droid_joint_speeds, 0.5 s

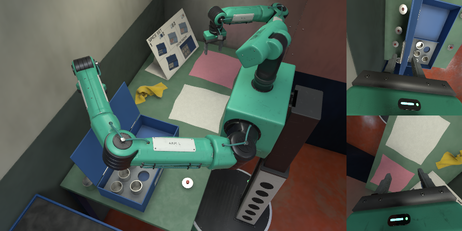R joints 84 92 -66 137 -76 102 -84, 342 -403 1180, -1 0 -100, 76 65 -1, 73. L joints 110 33 -99 78 -74 95 -45, 677 207 1247, -1 0 -100, -100 0 1, 40. Torso joints 743. Base. Camera 84 794 2135, 24 -57 -78, -93 -37 -1

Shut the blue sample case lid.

[0.00, 0.00, 0.00, 0.00, 0.00, 0.00, 0.00, 0.34, -0.03, 0.00, -0.01, 0.00, -0.03, -0.02, -0.01, 0.68, 0.000, 0.000, 0.000, 0.000]
